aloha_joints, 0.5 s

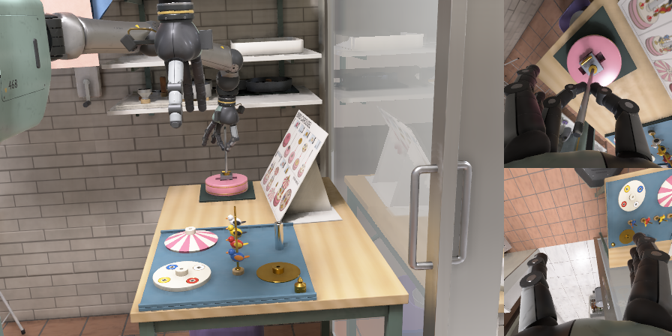R joints 138 30 -119 112 -72 37 77, 475 -152 443, 0 0 -100, 0 100 0, 126, tips 0 -75 145, 23 74 147, 0 74 147, -23 74 147. L joints 90 57 -135 31 -68 31 -146, 454 744 166, -10 8 -99, 79 -60 -13, 1, tips 0 11 144, 23 -78 145, 0 -8 146, -23 -78 145. Torso joints 871. Base. Camera 634 -1064 591, -5 96 -27, 100 4 -4
[1.576, 0.986, -2.356, 0.546, -1.180, 0.540, -2.553, 0.01, 0.000, 0.011, 0.144, 0.023, -0.078, 0.145, 0.000, -0.008, 0.146, -0.023, -0.078, 0.145, 2.414, 0.527, -2.083, 1.962, -1.261, 0.638, 1.347, 1.00, 0.000, -0.075, 0.145, 0.023, 0.074, 0.147, 0.000, 0.074, 0.147, -0.023, 0.074, 0.147, 0.871, 0.000, 0.000, 0.000]

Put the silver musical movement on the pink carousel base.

[1.567, 0.988, -2.347, 0.557, -1.171, 0.521, -2.540, 0.00, 0.000, -0.006, 0.135, 0.023, -0.077, 0.145, 0.000, 0.019, 0.130, -0.023, -0.078, 0.145, 2.414, 0.528, -2.083, 1.962, -1.260, 0.637, 1.347, 1.00, 0.000, -0.075, 0.145, 0.023, 0.074, 0.147, 0.000, 0.074, 0.147, -0.023, 0.074, 0.147, 0.871, 0.000, 0.000, 0.000]
